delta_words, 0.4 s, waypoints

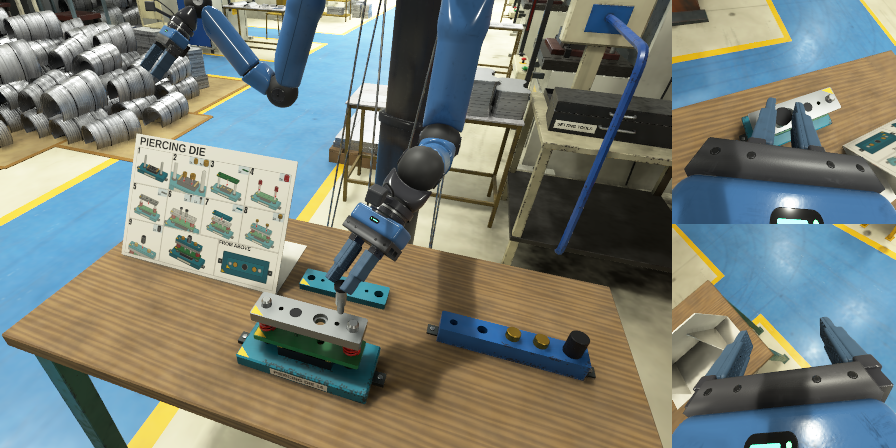R -507 297 1160, -58 70 -43, -60 0 80, 94. L 21 442 474, -56 65 -52, -68 0 74, 24. Base. Camera 650, 1 57 82, 100 -3 0

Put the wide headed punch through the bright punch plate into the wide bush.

R right 0 L left 34 down 3 near 6 tipaway 0 close 24 B500500500
